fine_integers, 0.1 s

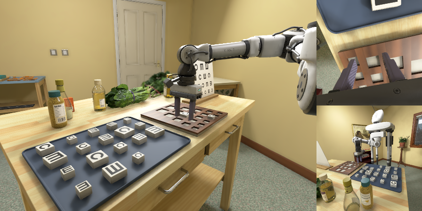R 621 -105 63, 0 0 -100, 100 1 0, 51. Base. Camera 284 430 288, 63 -72 -29, -75 -66 1
62052,-10493,6313,22105,22267,-44,5090,0,0,0

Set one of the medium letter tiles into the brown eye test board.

63923,-3949,6313,22109,22279,26,5090,1,1,0
